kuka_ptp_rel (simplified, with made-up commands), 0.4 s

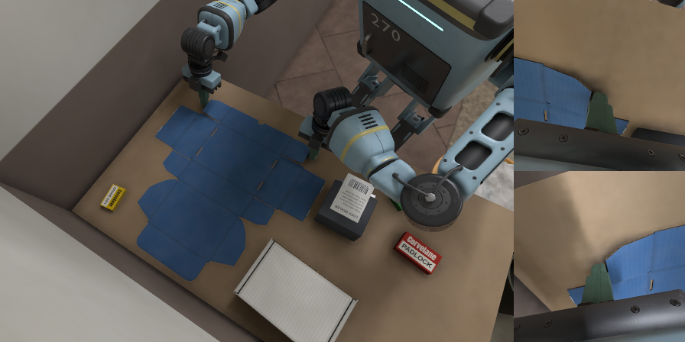R joints 48 43 -26 98 48 -90 3, 513 -342 21, 20 8 -98, -38 92 0, 0. L joints 93 15 -102 114 -125 90 -54, 358 26 20, 19 8 -98, -38 92 0, 0. Torso joints 439. Base. Camera 694 264 818, -20 -34 -92, -81 59 -5

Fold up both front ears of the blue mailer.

R: PTP_REL {A1 0.26, A2 -0.20, A3 -0.16, A4 2.88, A5 -0.07, A6 -2.14, A7 2.33}
L: PTP_REL {A1 0.90, A2 -1.81, A3 1.36, A4 -1.32, A5 1.77, A6 0.92, A7 -0.32}
L: GRIP(0.2)
